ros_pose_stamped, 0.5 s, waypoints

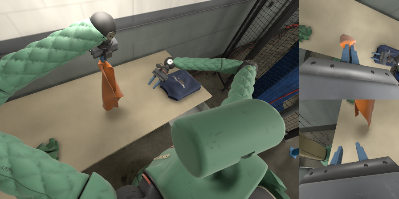R 607 -255 1056, -12 81 -58, 99 15 0, 40. L 655 38 1380, 38 1 -92, 5 -100 1, 4. Base. Camera 118 198 1828, 42 -39 -82, -58 -81 9
right_pose: {position: {x: 0.6068, y: -0.2548, z: 1.0559}, orientation: {x: -0.579, y: -0.673, z: -0.301, w: 0.349}}
right_gripper: {position: 0.0402}
left_pose: {position: {x: 0.6548, y: 0.0384, z: 1.3803}, orientation: {x: 0.981, y: 0.027, z: 0.194, w: 0.002}}
left_gripper: {position: 0.0042}
base: {forward: 0.0000, left: 0.0000, turn_left: 0.000}

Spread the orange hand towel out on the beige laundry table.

right_pose: {position: {x: 0.6060, y: -0.2551, z: 1.0564}, orientation: {x: -0.579, y: -0.673, z: -0.301, w: 0.348}}
left_pose: {position: {x: 0.6539, y: 0.0383, z: 1.3504}, orientation: {x: 0.967, y: 0.170, z: 0.187, w: 0.035}}
left_gripper: {position: 0.0000}
